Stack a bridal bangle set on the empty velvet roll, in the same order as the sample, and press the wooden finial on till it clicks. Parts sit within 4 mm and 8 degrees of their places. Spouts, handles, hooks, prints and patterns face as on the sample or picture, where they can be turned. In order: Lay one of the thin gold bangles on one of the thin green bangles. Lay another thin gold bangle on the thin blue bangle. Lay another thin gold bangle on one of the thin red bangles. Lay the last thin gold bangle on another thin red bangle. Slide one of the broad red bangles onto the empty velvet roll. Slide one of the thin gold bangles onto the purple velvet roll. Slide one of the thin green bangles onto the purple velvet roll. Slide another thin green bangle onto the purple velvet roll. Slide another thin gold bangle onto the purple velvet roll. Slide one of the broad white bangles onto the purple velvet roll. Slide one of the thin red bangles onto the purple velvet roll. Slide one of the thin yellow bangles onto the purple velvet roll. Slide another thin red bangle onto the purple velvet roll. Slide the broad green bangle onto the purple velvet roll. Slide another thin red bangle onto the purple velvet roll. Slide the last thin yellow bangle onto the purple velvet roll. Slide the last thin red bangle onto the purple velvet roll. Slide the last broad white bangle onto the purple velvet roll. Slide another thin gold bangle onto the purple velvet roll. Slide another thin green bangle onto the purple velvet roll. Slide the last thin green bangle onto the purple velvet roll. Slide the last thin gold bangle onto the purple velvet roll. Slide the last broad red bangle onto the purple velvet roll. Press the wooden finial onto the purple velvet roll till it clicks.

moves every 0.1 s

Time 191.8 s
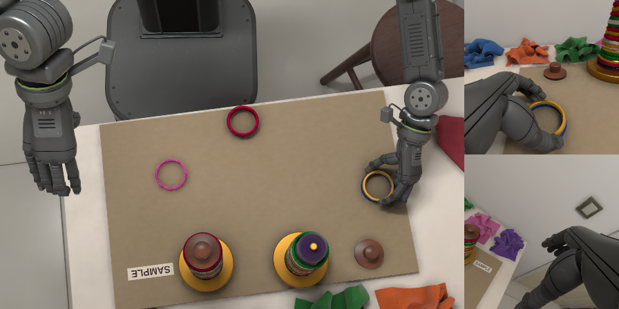C576 R452725308500600500501500400081t513490603i518589604m503590605r489590602l476588586e389678375 L578836320444578472463507593058t513496605i520427606m505423605r492466555l482468550e580773420

Lt500493500i500502500m500505500r500500498l501499498
Lt500493500
Lr500500498
Lr500500498l500500498
L499497501r500500498l500500498
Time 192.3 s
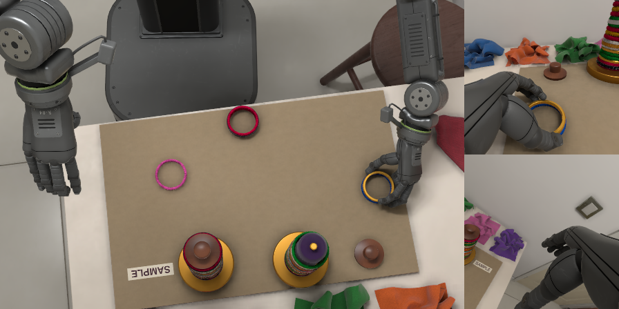C576 R452725308500600500501500400081t513490603i518589604m503590605r489590602l476588586e389678375 L578836320444578472463507593055t513493605i520429606m505423605r492466553l482467548e580773420

L499493500r500500498l500500498
L496482498
L491470494501499500500r499499498l500499498
L481458487501498500500
L473450481500496500500
